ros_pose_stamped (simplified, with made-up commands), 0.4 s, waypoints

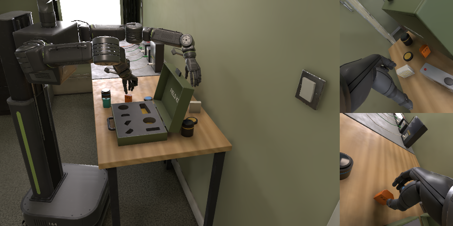R 371 107 877, 0 0 -100, 28 96 0, 31, tips 13 17 104, 20 61 105, 5 61 105, -8 34 56, -18 33 50. L 686 134 942, 0 0 -100, -39 92 0, 81, tips 13 10 103, 18 -89 104, 3 -90 105, -11 -90 102, -24 -88 86. Base. Camera 655 -1183 1485, -4 87 -49, 100 7 4
right_pose: {position: {x: 0.3715, y: 0.1070, z: 0.8775}, orientation: {x: -0.141, y: -0.990, z: 0.001, w: 0.000}}
right_gripper: {position: 0.0315}
right_thumb: {thumb_x: 0.0128, thumb_y: 0.0173, thumb_z: 0.1043}
right_index: {index_x: 0.0198, index_y: 0.0613, index_z: 0.1052}
right_middle: {middle_x: 0.0052, middle_y: 0.0614, middle_z: 0.1049}
right_ring: {ring_x: -0.0084, ring_y: 0.0336, ring_z: 0.0559}
right_little: {little_x: -0.0176, little_y: 0.0331, little_z: 0.0504}
left_pose: {position: {x: 0.6858, y: 0.1342, z: 0.9417}, orientation: {x: 0.196, y: -0.981, z: 0.000, w: 0.002}}
left_gripper: {position: 0.0806}
left_thumb: {thumb_x: 0.0126, thumb_y: 0.0104, thumb_z: 0.1033}
left_index: {index_x: 0.0177, index_y: -0.0890, index_z: 0.1043}
left_middle: {middle_x: 0.0033, middle_y: -0.0895, middle_z: 0.1052}
left_ring: {ring_x: -0.0105, ring_y: -0.0901, ring_z: 0.1021}
left_little: {little_x: -0.0237, little_y: -0.0879, little_z: 0.0857}
base: {forward: 0.0000, left: 0.0000, turn_left: 0.000}

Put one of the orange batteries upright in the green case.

right_pose: {position: {x: 0.3715, y: 0.1067, z: 0.8506}, orientation: {x: -0.136, y: -0.991, z: -0.004, w: 0.001}}
right_gripper: {position: 0.0226}
right_thumb: {thumb_x: 0.0128, thumb_y: 0.0249, thumb_z: 0.1033}
right_index: {index_x: 0.0198, index_y: 0.0579, index_z: 0.1052}
right_middle: {middle_x: 0.0052, middle_y: 0.0580, middle_z: 0.1049}
right_ring: {ring_x: -0.0084, ring_y: 0.0336, ring_z: 0.0539}
right_little: {little_x: -0.0176, little_y: 0.0331, little_z: 0.0494}
left_pose: {position: {x: 0.6859, y: 0.1341, z: 0.9417}, orientation: {x: 0.197, y: -0.980, z: 0.000, w: 0.002}}
